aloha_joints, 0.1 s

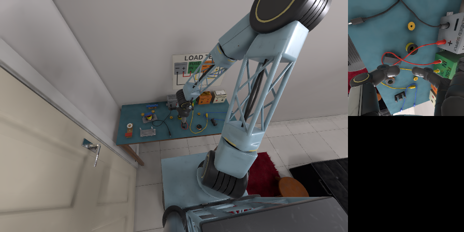R joints 30 32 45 142 90 -30 -75, 517 41 902, 24 -11 -97, 95 -18 25, 28, tips 0 -27 158, 30 125 157, 0 24 160, -30 125 157. Torso joints 521. Camera 12 195 1665, 55 -9 -83, -15 -99 0
[0.522, 0.554, 0.781, 2.477, 1.571, -0.516, -1.304, 0.18, 0.000, -0.027, 0.158, 0.030, 0.125, 0.157, 0.000, 0.024, 0.160, -0.030, 0.125, 0.157, 0.521]

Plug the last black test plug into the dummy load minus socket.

[0.504, 0.560, 0.808, 2.465, 1.766, -0.517, -1.132, 0.18, 0.000, -0.026, 0.158, 0.030, 0.124, 0.157, 0.000, 0.025, 0.159, -0.030, 0.125, 0.156, 0.521]
